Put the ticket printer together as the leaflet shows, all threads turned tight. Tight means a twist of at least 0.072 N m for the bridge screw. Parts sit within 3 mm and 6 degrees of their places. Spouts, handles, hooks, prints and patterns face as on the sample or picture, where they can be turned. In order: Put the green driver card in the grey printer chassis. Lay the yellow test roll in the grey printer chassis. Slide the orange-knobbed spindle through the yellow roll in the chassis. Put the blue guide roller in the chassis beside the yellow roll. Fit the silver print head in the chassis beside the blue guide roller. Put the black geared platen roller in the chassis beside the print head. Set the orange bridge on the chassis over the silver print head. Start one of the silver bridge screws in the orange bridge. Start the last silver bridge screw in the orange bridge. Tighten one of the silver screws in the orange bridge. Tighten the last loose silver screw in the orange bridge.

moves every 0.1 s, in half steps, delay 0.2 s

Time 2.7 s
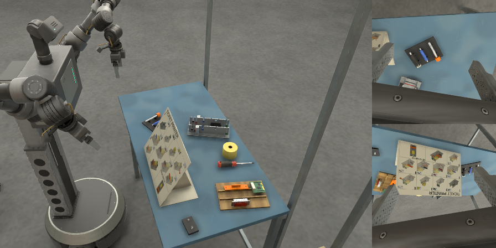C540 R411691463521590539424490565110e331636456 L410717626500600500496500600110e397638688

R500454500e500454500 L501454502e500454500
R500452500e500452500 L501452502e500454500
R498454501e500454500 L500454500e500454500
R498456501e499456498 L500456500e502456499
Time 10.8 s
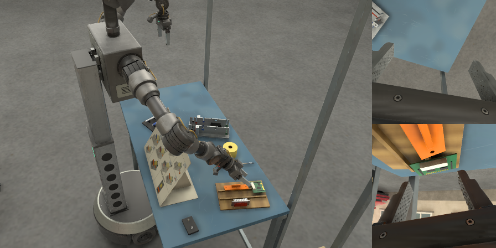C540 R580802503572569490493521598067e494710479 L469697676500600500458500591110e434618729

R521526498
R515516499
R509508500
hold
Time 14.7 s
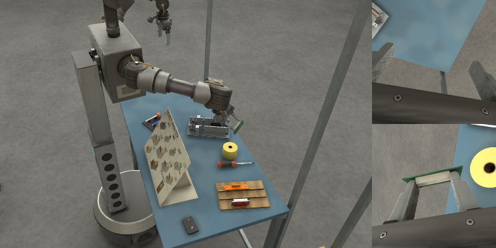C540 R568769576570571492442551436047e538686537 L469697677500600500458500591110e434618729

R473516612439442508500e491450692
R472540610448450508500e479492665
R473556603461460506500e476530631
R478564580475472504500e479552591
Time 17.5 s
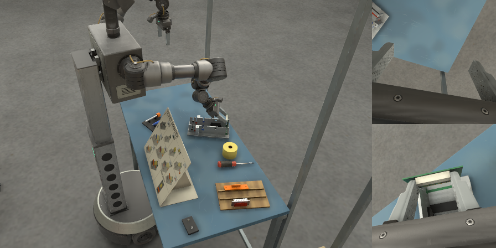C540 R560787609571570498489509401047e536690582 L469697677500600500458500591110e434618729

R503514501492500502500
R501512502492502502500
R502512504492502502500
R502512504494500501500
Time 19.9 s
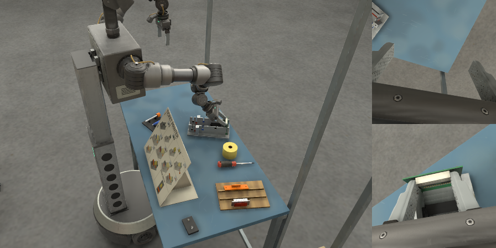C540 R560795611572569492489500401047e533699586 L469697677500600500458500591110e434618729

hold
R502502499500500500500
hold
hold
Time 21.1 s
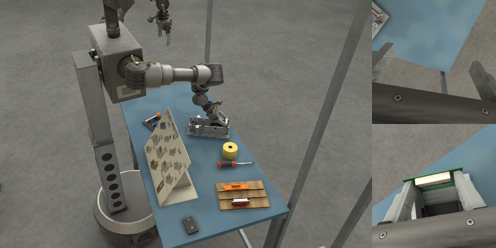C540 R560795611572569492489500401057e533699586 L469697677500600500458500591110e434618729

R466462486510504506500e506464495
R477460467520508508500e523452457
R496472442534514519500e538448376
R508488427548520530540e541454292
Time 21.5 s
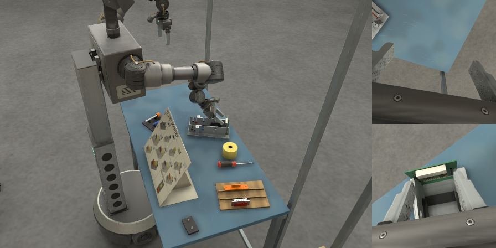C540 R555789609570571495487506401057e535693584 L469697677500600500458500591110e434618729

R516498420560524539540e519462233
R514502426564528544540e485492219
R514502435563528547529e454514241
R513502437561530550500
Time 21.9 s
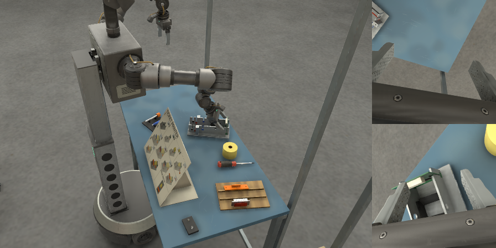C540 R556788595552584512467533412090e539687541 L469697676500600500458500591110e434618729

R513502440558530554500
R513504440555530555500
R514504439552530559500
R514504435548530561500
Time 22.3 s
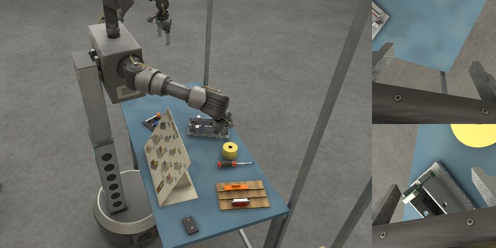C540 R558788583528589537437546437105e527690508 L469697677500600500458500591110e434618729

R515504432546530564500
R513504428542528566500
R513508427538524566500
R515508423533520562500
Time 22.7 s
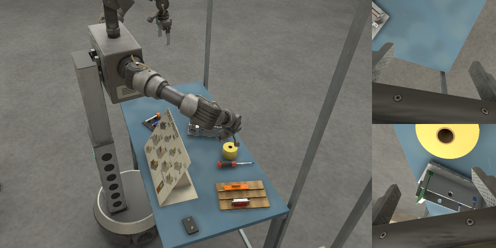C540 R561790570502580560411529465105e520693498 L469697676500600500458500591110e434618729

R515512432524514548500
R512514443516510532500
R506512468508504516500
hold
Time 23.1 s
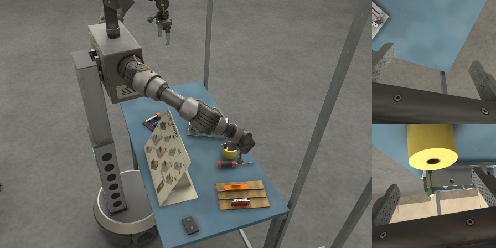C540 R564792557485566574402503478105e521701500 L469697676500600500458500591110e434618729

hold
R498498501500500500500
hold
hold
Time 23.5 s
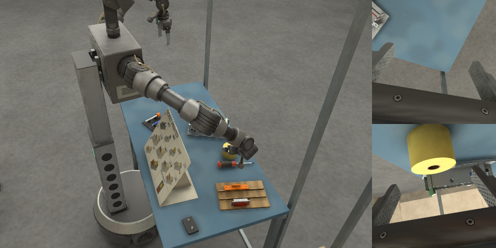C540 R564792555484564575402500479105e521702501 L469697677500600500458500591110e434618729

R498522514
R494544528
R490560538
R492560538
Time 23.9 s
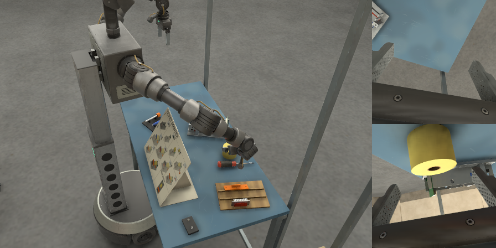C540 R564796557484564575402500478105e521705503 L469697676500600500458500591110e434618729

R492552533
R493544526
R495536521
R496532518
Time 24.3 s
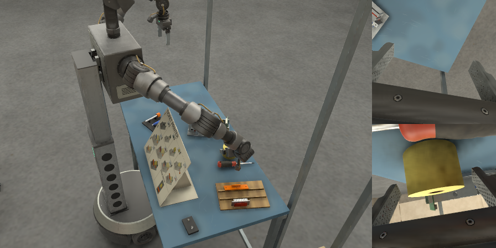C540 R562806564484564575402500478105e522713509 L469697677500600500458500591110e434618729

R498520514
R498510505
hold
hold
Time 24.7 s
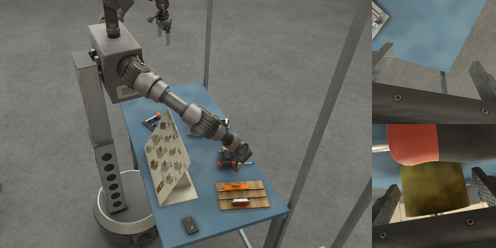C540 R562811566484564575402500479105e522717512 L469697677500600500458500591110e434618729

R500498500498500501463
hold
hold
hold
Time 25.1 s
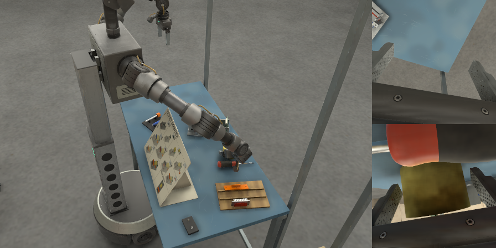C540 R562810566484565575402500479086e522716512 L469697676500600500458500591110e434618729

hold
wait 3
R498478501
R498454505501498497500
R495428516504492485500e503434461
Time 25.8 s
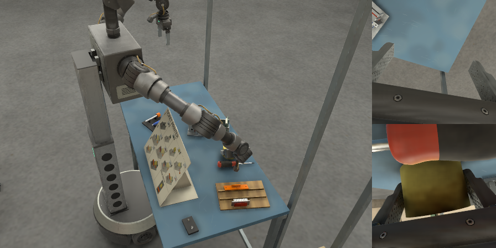C540 R562810566483565574402500479080e522716511 L469697676500600500458500591110e434618729

R489420528504482471500e503430461
R482424545505466453500
R481434556507452434500
R480450559505442421500
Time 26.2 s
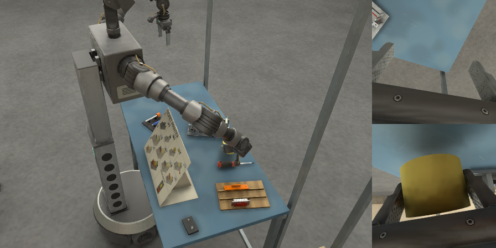C540 R561798570486566574405512471080e522703504 L469697676500600500458500591110e434618729

R483460555504438415500
R484468553504434413500
R482472549502434414500
R482474549498432416500
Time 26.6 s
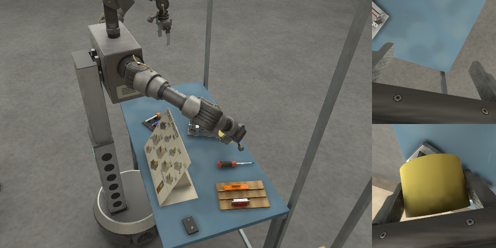C540 R557790581493570572440554441080e523696502 L469697677500600500458500591110e434618729

R484474548496432417500
R485476550495432418500e506492508
R484476548492432417500e507496510
R482478549490430418500e509496513
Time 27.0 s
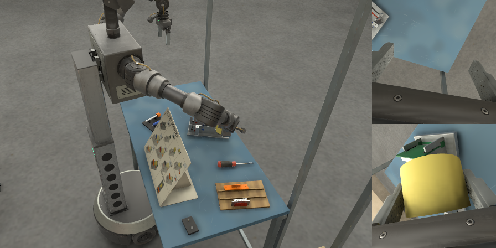C540 R555785590502572569507569428080e525692504 L469697676500600500458500591110e434618729

R484476548488428417500e515486521
R483480551486428418500e515496526
R482486554485428420500e515508530
R480502559482430424500e521512541
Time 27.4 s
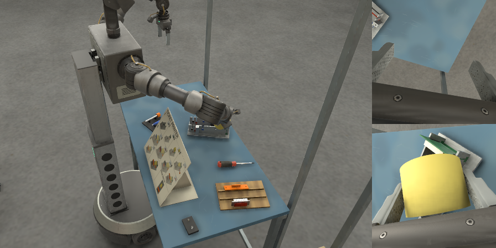C540 R552782599511574566570541442080e527691508 L469697676500600500458500591110e434618729

R479518560480436429500
R480530555484452445500
R483534542490468467500
R491524522495484485500
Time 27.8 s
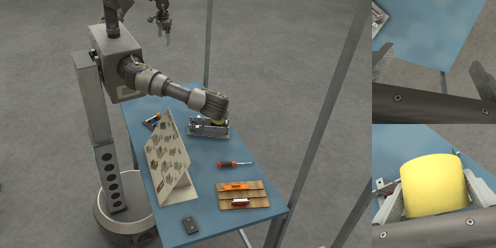C540 R548783611519575563597494478080e532694517 L469697676500600500458500591110e434618729

R497508508
hold
hold
hold
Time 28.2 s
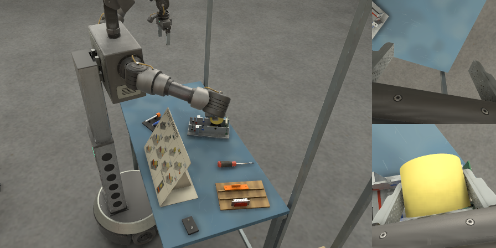C540 R547788615520576562598483489080e533697521 L469697677500600500458500591110e434618729

hold
hold
R497500499
R496506497
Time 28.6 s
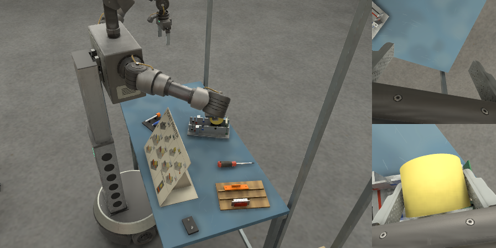C540 R547788615520576562598483489080e533697521 L469697677500600500458500591110e434618729

R496510497
R499510498
R500508500
R500508500
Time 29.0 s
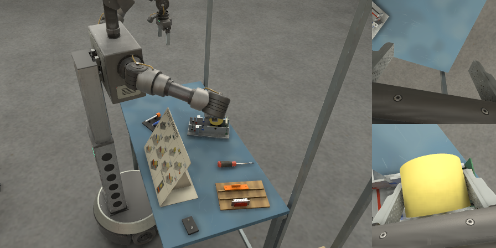C540 R547790615520576562598483489080e533698521 L469697676500600500458500591110e434618729

R497510499
R497510499
R497510499
R500508500
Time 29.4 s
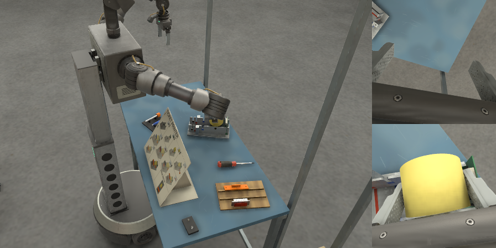C540 R547792615520576562598483489080e532700522 L469697677500600500458500591110e434618729

R500508500
R500510500
R497510499
R497510499
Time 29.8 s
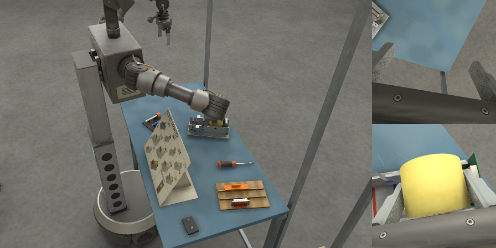C540 R547794615520576562598483489080e532701522 L469697677500600500458500591110e434618729

R499508498
R500508500
R500510500
R498510501
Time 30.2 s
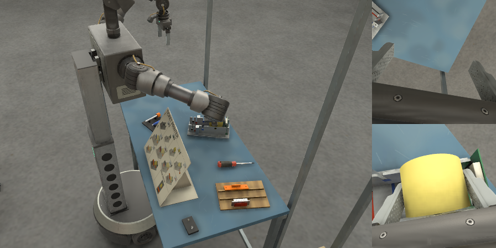C540 R547797615520576562598483489080e532703523 L469697676500600500458500591110e434618729

R499510498
R499508498
R499510498
R498510501
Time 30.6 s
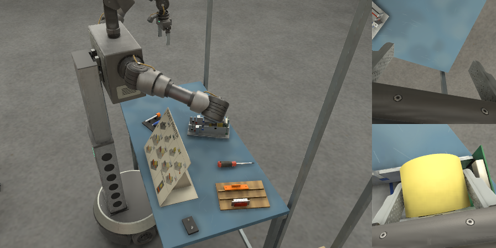C540 R547799615520576562598483488080e532705524 L469697677500600500458500591110e434618729

R498510501
R498508501
R499508498
R499508498
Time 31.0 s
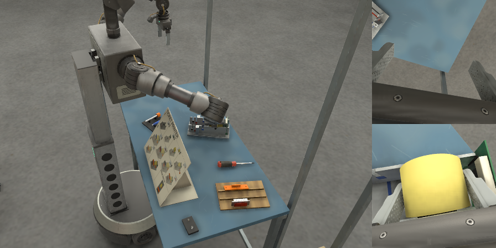C540 R547802615520576562598483489080e532706525 L469697677500600500458500591110e434618729

R499510498
R498510501
hold
R499498498
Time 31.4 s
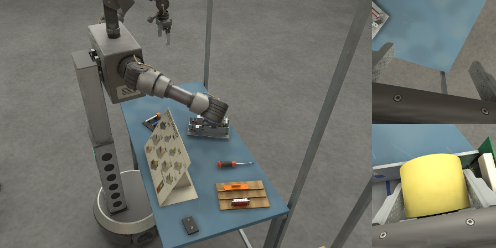C540 R547803615520575563598483488080e532708525 L469697676500600500458500591110e434618729

hold
hold
hold
hold
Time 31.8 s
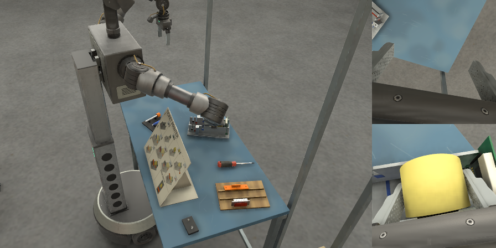C540 R547803615520575562598483489080e532708525 L469697677500600500458500591110e434619729

R500498500
R500500500500500500510
R500500500500500500506
hold
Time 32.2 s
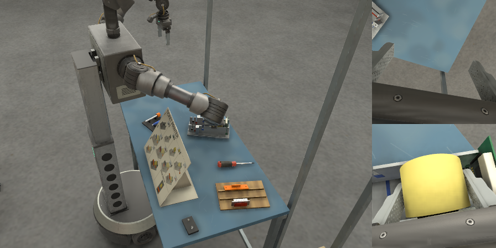C540 R547803615520575562598483489080e532708525 L469697677500600500458500591110e434618729

hold
R498492492
R494474479
R487456464
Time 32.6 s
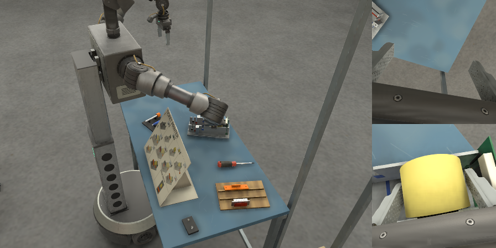C540 R547803615520575562598483488086e532707525 L469697677500600500458500591110e434618729

R480442461
R465438470499502503500
R441434498495506507500
R414442525489512514500e519460524
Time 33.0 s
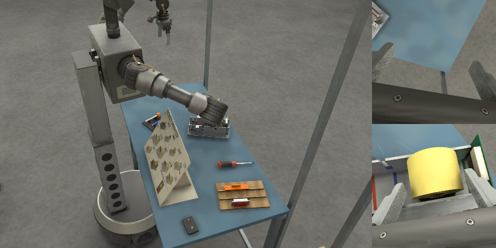C540 R543793608520576562598483488086e529701515 L469697676500600500458500591110e434618729

R390456548484518521500e538464584
R377476557478524527460
R369490561474530529460
R370498558471534528460e536478724
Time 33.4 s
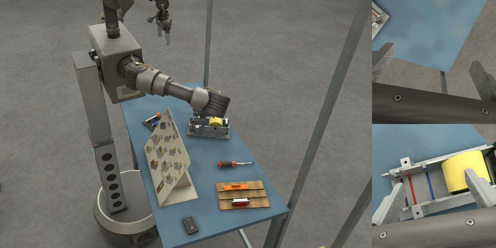C540 R524784615517583553597494478086e535694527 L469697676500600500458500591110e434618729

R371504555469534527470e511472754
R373506555468536525500e478468766
R371508555467538523500
R369512556467538519500
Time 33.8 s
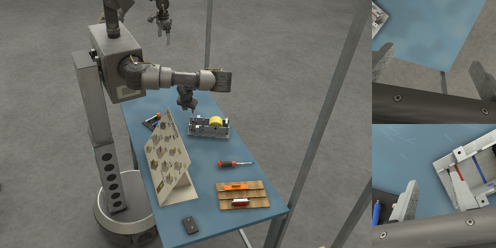C540 R500784626510594534590506458046e539689571 L469697676500600500458500591110e434618728

R368516557466538517500
R370524554470536515500
R374534552473532513500
R385542548478526509500e410560597
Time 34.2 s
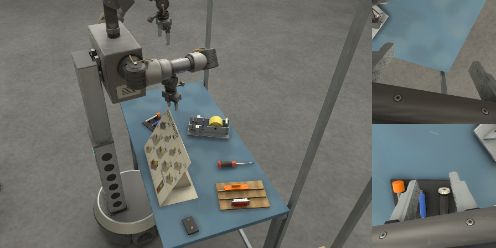C540 R475787637504599512577504436045e522688610 L469697677500600500458500591110e434618729

R412542539485516505500e428566563
R442534527493510504500e452556533
R472520512
hold
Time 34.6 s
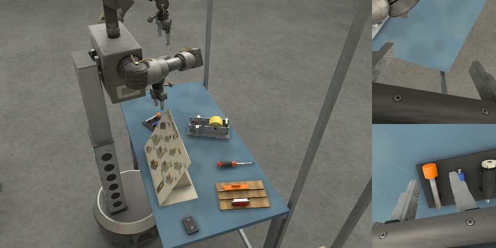C540 R458795644500600500568500426045e508699624 L469697677500600500458500591110e434618729

hold
hold
R506524499
R509548500
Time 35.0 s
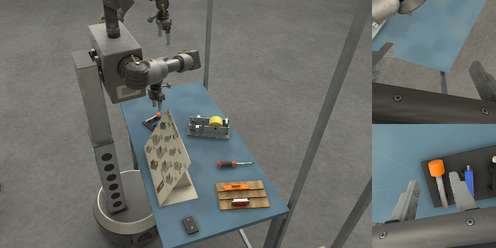C540 R456796645500600500567500426045e507701625 L469697676500600500458500591110e434618729

R511560499e500554482
R507554501e500560478
R505546497e498556479
R501538497
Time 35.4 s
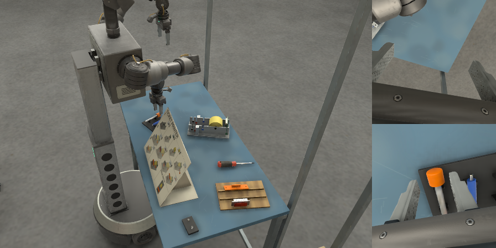C540 R458806645500600500567500426045e507709622 L469697677500600500458500591110e434618729

R500524500
R498510501
hold
hold
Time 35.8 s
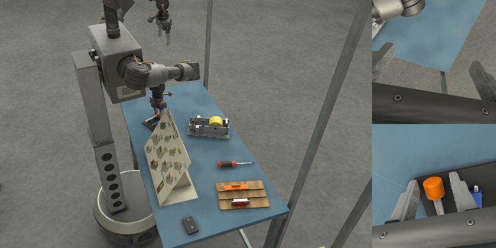C540 R458811645500600500567500426045e507715620 L469697677500600500458500591110e434618729

R502500499500502500469
hold
R500500500
hold
hold
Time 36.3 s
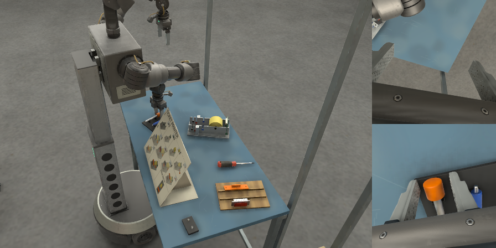C540 R458811645500600500566500425036e507715620 L469697677500600500458500591110e434618729

hold
hold
hold
R500474500
R501450497
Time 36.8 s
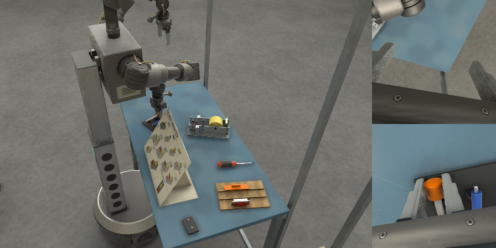C540 R458811645500600500566500425024e507715620 L469697677500600500458500591110e434618729

R510424493500504500500
R517412485500508500500
R530394476500514500500e536398496
R540382464500520500500e542376486
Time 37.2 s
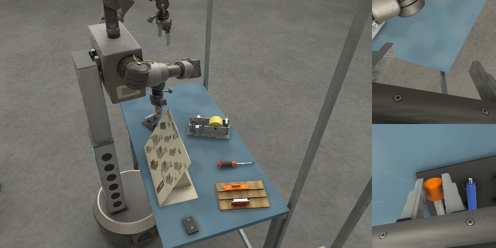C540 R459801644500600501565500424024e510706620 L469697677500600500458500591110e434618729

R552376456497528499500e546350475
R557380449498536501500e549356451
R569398441498550501500e555380426
R579418434498566501500e559412403
